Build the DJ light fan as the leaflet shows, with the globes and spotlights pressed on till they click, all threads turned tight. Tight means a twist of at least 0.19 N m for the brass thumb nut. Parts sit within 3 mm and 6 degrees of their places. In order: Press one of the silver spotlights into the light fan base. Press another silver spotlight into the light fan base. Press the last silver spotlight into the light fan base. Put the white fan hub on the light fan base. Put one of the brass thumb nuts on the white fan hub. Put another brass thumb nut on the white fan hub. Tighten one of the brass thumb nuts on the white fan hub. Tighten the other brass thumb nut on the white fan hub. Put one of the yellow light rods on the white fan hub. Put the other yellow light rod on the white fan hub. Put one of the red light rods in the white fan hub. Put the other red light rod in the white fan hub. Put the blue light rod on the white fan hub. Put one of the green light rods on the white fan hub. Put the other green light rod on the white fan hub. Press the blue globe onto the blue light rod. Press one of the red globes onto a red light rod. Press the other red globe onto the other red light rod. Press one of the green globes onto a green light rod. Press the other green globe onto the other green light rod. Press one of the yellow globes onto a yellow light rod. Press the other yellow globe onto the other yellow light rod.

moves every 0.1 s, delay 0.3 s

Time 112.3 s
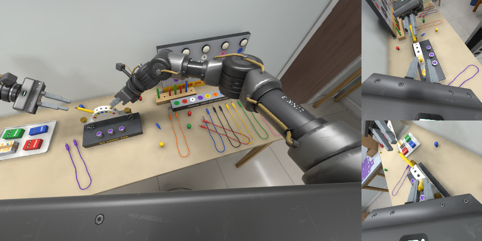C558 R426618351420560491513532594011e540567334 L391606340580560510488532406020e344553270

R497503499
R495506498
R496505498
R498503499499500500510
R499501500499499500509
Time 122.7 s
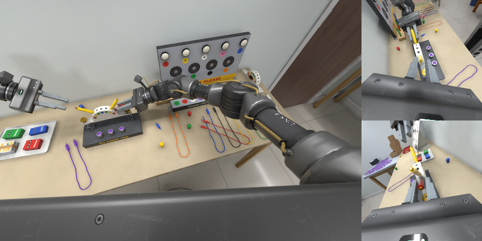C558 R429625352406526478481515597020e545586329 L393605339580560510488532406020e343552268

R537479511500500499500 L556506496492492504500
R542476513499502496500 L556510502487486507500
R544476514498506492500e546475510 L554512506484480509500e510505532
R545478516497510486500 L553513512483477510500
R545480518496514483500 L551513516483475510500
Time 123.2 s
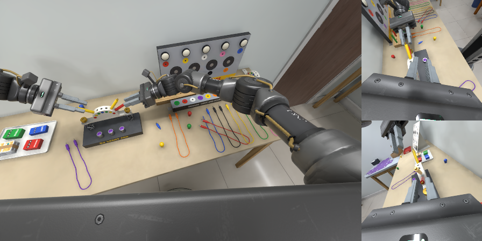C558 R442618356406528478482515597020e561581333 L417605335576564511494524403020e344556269

R545483520496516482500 L549515521484475510500
R546486523496516482500 L546516526485474510500
R546490525497517482500 L544515530486473509500
R547493527497518483500e518465501 L542515533488472509500
R547497528498519483500 L540514536489472509500
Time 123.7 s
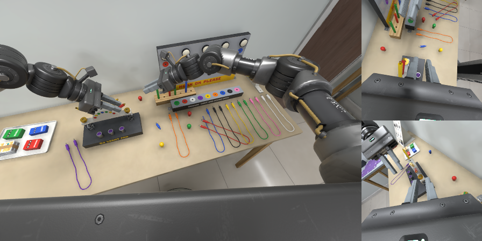C558 R466607365414551497510522597020e582564336 L444613344556581517534496406020e360559298

R547502530498519484500 L538515538490471509500e566487548
R545508531499519485500 L535515541492470508500e568480541
R545513533500520485500 L531515543494470508500e570477534
R543518533500521485500 L528515545495470508500e573484527
R540522533501521486500 L526516547497470508500e578494521
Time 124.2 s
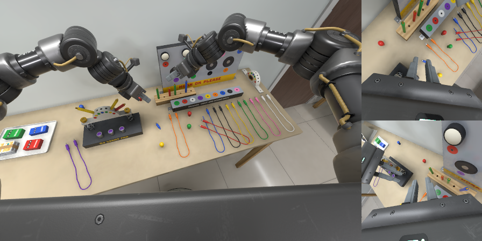C558 R491606380437575520548518586020e589549336 L466621362532592522577488437020e393554325

R536525531502518489500 L523517547498471507500e578502513
R532526528502513492500 L519518544499474506500e576502505
R523521520501507495500 L512515532500485504500e558499501
R514516512 L507511520
R505507506 L501506510501499500500
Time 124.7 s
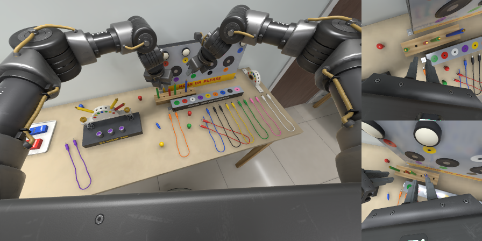C558 R513616397466586539577503563020e587548336 L480629386506597525599498486020e433550334

R501502501 L499503504
R498500500 L499501501
R500500500
hold
R501500499
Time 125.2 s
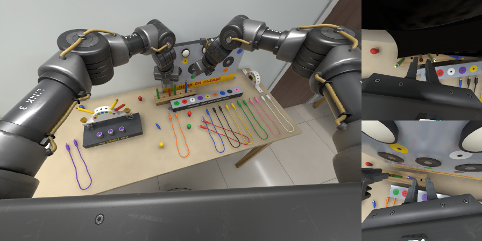C558 R518622402470586540580500560020e586551336 L483634394501597525600500495020e443552333

hold
hold
hold
hold
L500510501
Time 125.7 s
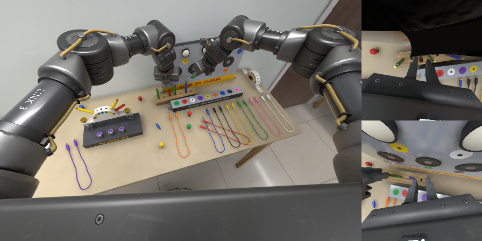C558 R518622402470586540580500560020e586551336 L483634394501597526600500495020e443552333

L500521501
L500527501
R499500500 L500526501
L500519500501500500500
L500512499501500500480
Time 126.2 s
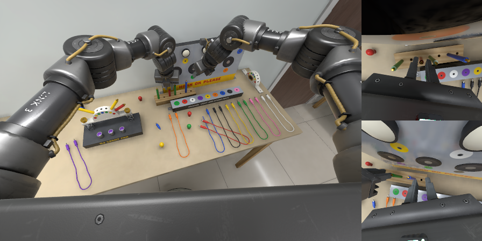C558 R518622402470586540580500560020e586551336 L483641394501597525600500495020e445557333

R500499500 L499505499
R501499500 L501502500
hold
L501501500
hold
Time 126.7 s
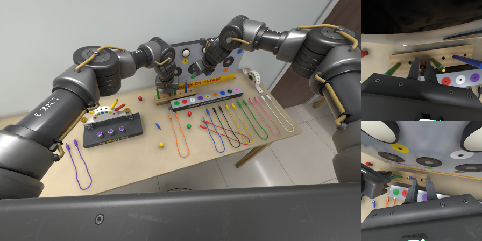C558 R518622402470586540580500560020e586551336 L483647395501597526600500495011e446561332

L500499500
L500492500
L499481500
L498468497
R499500499 L496460492500501499500
R493499496 L489460482500504498500e459473503
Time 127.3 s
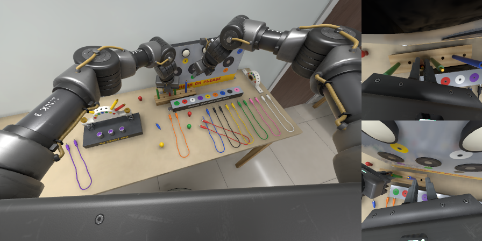C558 R518622402470586540580500560020e586551336 L483645394501597526600500495011e445559332

R485500494 L481464472501508496500e440475501
R476504495 L476471465502513492500
R470509498 L473476461503518489500
R475512501 L471481459505521488500
R485511504 L470484459506521488500
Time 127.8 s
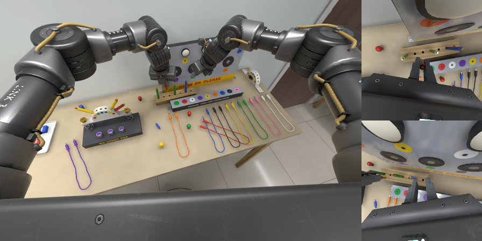C558 R512623401470586540580500560020e582551337 L477624384510595528598494484011e419547333

R496507503 L470487459507521489500e423506463
L468489460508521489500
L465490461510520488500
L462491462511520488500
R497500499 L460493463512519488500
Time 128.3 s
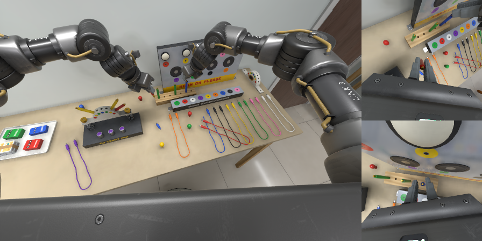C558 R506627401470587540580500560020e576554338 L463616365537588530585481451011e378549316

R498500500 L459494465512518488500
L458494468513518488500
L457495471515517488500
R502500499 L456496475516515488500
L453497477516515488500
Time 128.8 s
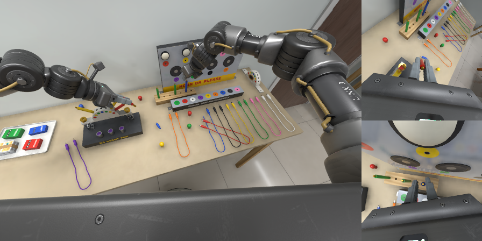C558 R506626402470586540580500560020e575554338 L442612346564571530559480422011e349556281

R500500500 L451498480516514488500
L450499483517513488500
L449500487518512488500
L449501492518511489500
L448504499513507491500e501503502
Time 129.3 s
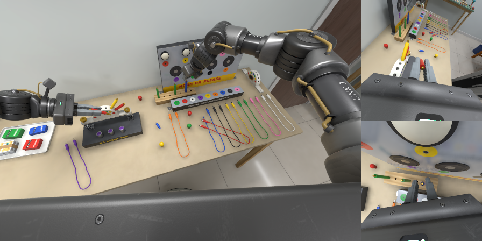C558 R506626402470586540580500560020e575554338 L417610334585546526532496405011e340555254

L450507506507504495500e502504513
L459510513503502498500e504506521
L472513518
L492515518
L509515515
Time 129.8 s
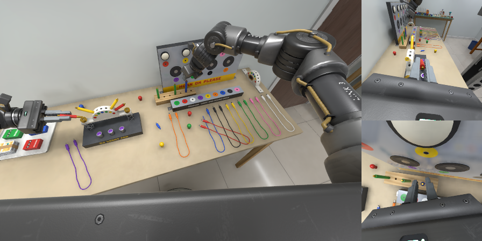C558 R506627402470586540580500560020e576554338 L390612332594527523519515403011e341557256

L518513510
L517510506
L511505503
hold
hold
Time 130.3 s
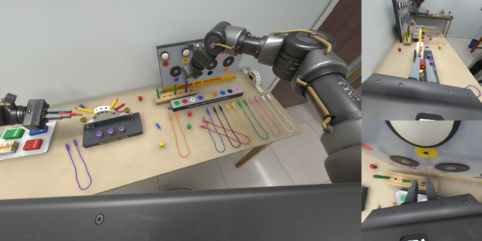C558 R506627401470586540580500560020e575554338 L389619339594526522519515403011e343562264

hold
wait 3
R500509500500501500500 L503501502
R500519501e496508500 L505503503
R500528501 L507504503
R500531501 L508504503
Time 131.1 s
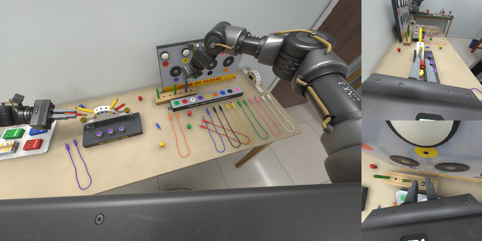C558 R506627402470586540580500560020e575555338 L391620340594527522519515403011e343562264

R500531499 L507504502
R501527500 L506503501
R500518500 L506503501
R500510500500500500480 L506503501
R500504500 L504502501
